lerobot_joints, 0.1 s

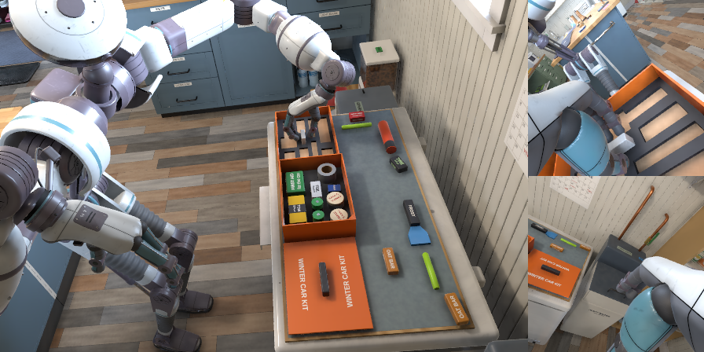R joints 16 76 63 129 91 -106 27, 426 -503 418, 0 -1 -100, 100 0 0, 119, tips 21 -14 152, 30 130 154, 6 130 155. L joints 122 56 -110 98 125 -94 -134, 585 308 52, -2 -13 -99, 98 20 -4, 27, tips 22 -34 153, 34 -81 155, 9 -82 155. Torso joints 438. Base. Camera 801 -865 1018, -22 69 -69, 97 19 -13
{"right_j1.pos": 16.1, "right_j2.pos": 75.9, "right_j3.pos": 62.7, "right_j4.pos": 128.6, "right_j5.pos": 90.8, "right_j6.pos": -106.5, "right_j7.pos": 26.7, "right_grip.pos": 100, "right_thumb_x.pos": 21.3, "right_thumb_y.pos": -13.6, "right_thumb_z.pos": 151.9, "right_index_x.pos": 29.9, "right_index_y.pos": 129.6, "right_index_z.pos": 153.6, "right_middle_x.pos": 5.7, "right_middle_y.pos": 130.3, "right_middle_z.pos": 154.5, "left_j1.pos": 121.5, "left_j2.pos": 56.3, "left_j3.pos": -110.4, "left_j4.pos": 98.0, "left_j5.pos": 124.7, "left_j6.pos": -93.9, "left_j7.pos": -133.9, "left_grip.pos": 23, "left_thumb_x.pos": 21.7, "left_thumb_y.pos": -34.1, "left_thumb_z.pos": 153.0, "left_index_x.pos": 33.6, "left_index_y.pos": -81.3, "left_index_z.pos": 154.6, "left_middle_x.pos": 9.3, "left_middle_y.pos": -82.2, "left_middle_z.pos": 154.5, "t1.pos": 437.9, "forward.pos": 0.0, "left.pos": 0.0, "turn_left.pos": 0.0}

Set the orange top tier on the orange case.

{"right_j1.pos": 16.1, "right_j2.pos": 75.9, "right_j3.pos": 62.7, "right_j4.pos": 128.6, "right_j5.pos": 90.8, "right_j6.pos": -106.5, "right_j7.pos": 26.7, "right_grip.pos": 100, "right_thumb_x.pos": 21.2, "right_thumb_y.pos": -13.5, "right_thumb_z.pos": 151.9, "right_index_x.pos": 30.0, "right_index_y.pos": 129.5, "right_index_z.pos": 153.6, "right_middle_x.pos": 5.7, "right_middle_y.pos": 130.2, "right_middle_z.pos": 154.5, "left_j1.pos": 121.5, "left_j2.pos": 56.3, "left_j3.pos": -110.4, "left_j4.pos": 98.0, "left_j5.pos": 124.7, "left_j6.pos": -93.9, "left_j7.pos": -133.8, "left_grip.pos": 16, "left_thumb_x.pos": 21.7, "left_thumb_y.pos": -38.0, "left_thumb_z.pos": 153.0, "left_index_x.pos": 33.6, "left_index_y.pos": -76.6, "left_index_z.pos": 154.6, "left_middle_x.pos": 9.3, "left_middle_y.pos": -77.4, "left_middle_z.pos": 154.5, "t1.pos": 437.9, "forward.pos": 0.0, "left.pos": -0.1, "turn_left.pos": 0.0}
